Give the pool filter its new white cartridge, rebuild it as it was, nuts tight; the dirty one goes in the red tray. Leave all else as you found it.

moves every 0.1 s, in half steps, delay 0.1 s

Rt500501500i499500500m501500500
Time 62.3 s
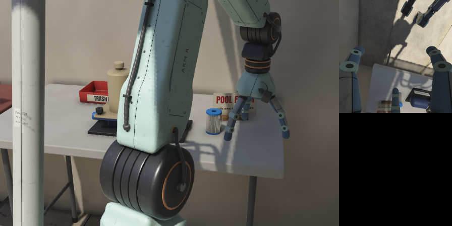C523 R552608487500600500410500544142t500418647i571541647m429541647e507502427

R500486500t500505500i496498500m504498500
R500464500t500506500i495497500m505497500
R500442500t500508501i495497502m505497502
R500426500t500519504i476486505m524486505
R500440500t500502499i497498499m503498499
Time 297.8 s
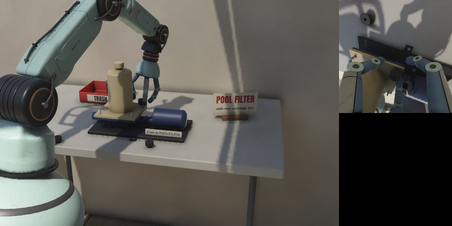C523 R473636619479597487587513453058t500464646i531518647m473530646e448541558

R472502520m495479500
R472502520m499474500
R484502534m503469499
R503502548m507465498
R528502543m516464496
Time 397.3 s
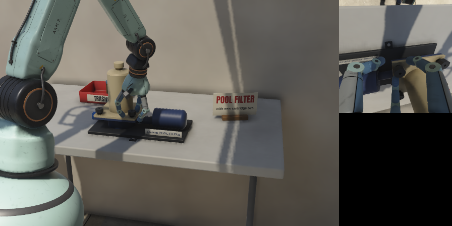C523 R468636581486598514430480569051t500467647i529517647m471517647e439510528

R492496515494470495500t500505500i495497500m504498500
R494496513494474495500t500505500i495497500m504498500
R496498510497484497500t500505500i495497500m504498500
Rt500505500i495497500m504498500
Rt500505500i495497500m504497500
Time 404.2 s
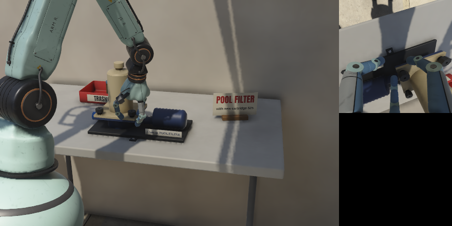C523 R468636575486597522448474582054t500464646i531518646m470514646e438508524

R499498523495478496500
R494496516494472495500
R492496515494470495500t500504500i496498500m504498500
R494496516495470493500
R492496515495470493500t500504500i496498500
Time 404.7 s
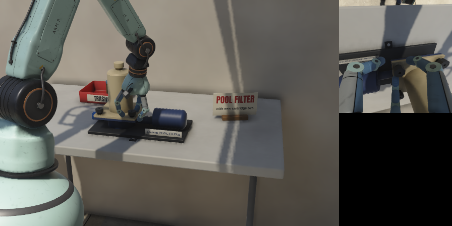C523 R468636581486598514430481569052t500466646i530517646m471517646e439510528

R494496516494472495500t500504500i496498500m504498500
R494496513495474496500t500504500i496498500m504498500
R498498509497482497500t500504500i496498500m504498500
Rt500504500i496498500m504498500
Rt500504500i496498500m504498500
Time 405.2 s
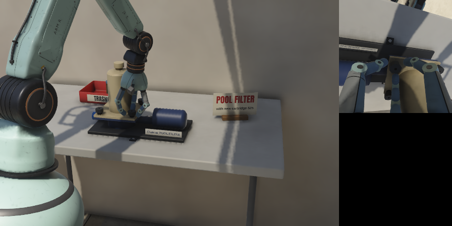C523 R467635584488599507416486553039t500473646i524514646m477514646e438511531

Rt500504500i496498500m504498500
Rt500504500i496498500m504497500
Rt500504500i496498500m504497500
Rt500504500i496497500m500499500
Rt500504500i496497500
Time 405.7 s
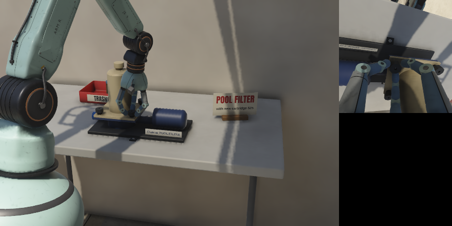C523 R467635584488599507416486553027t500479646i518511646m481511647e438511531

Rt500499500i496497500
Rt500504498i495497497m507496497
Rt500513494i484491491m519490491
Rt500519491i479488486m524486486
Ri479488487
R498500499
R498500499500510500500i478487485m523487486
R498500499500524500500t500519490i476486484m525486484
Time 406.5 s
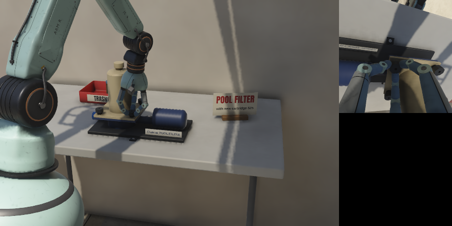C523 R467635584488599507416486553022t500481646i516509646m483510646e438511531

R498500499500536500500t500521489i473485482m527485482
R498500499500540500500t500523487i472485480m528483480
R498500499500540500500i470485479m528482479
R498500499500540500500m528480479
R498498499500540500500t500520489i472489482m524480482
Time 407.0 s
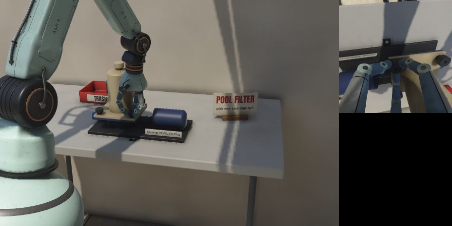C523 R467635584491599510436486576021t500482645i517506645m485512646e437510530

R498498499500540500500t500516492i476492486m520482486
R498500499500540500500t500518491i473491484m522480484
R498500499500538500500t500521489i470490481m525478481
R498498499500540500500t500522488i469490479m526477479
R500498500502540501500i468490479
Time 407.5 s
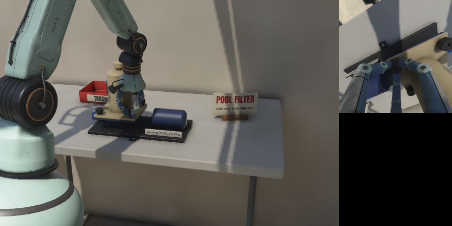C523 R466635584496599513468487594021t500482645i517506645m485513646e435509528

R500498500502530501500m525475479
R500498500500516500500i468492480
hold
Ri467494480m524473479
hold
